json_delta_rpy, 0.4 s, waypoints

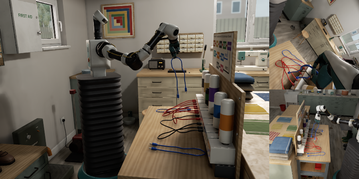R 444 -491 442, 24 -9 -97, 34 94 0, 0, tips 17 37 106, 19 51 108, 7 45 63, -10 43 56, -22 41 51. Base. Camera -337 -1918 593, 31 93 -22, 95 -32 -4

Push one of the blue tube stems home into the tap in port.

{"arm": {"position": {"x": 0.7, "y": -0.7, "z": -0.6}, "rotation": {"roll": 0.0, "pitch": -0.1, "yaw": 0.0}, "thumb": {"thumb_x": 4.1, "thumb_y": 26.6, "thumb_z": -20.5}, "index": {"index_x": 6.0, "index_y": -25.2, "index_z": -22.5}, "middle": {"middle_x": 0.0, "middle_y": 0.1, "middle_z": 0.0}, "ring": {"ring_x": -0.5, "ring_y": -0.6, "ring_z": 0.3}, "little": {"little_x": 0.4, "little_y": 0.0, "little_z": 0.1}}, "base": {"forward": -11.9, "left": -23.9, "turn_left": 0.0}}
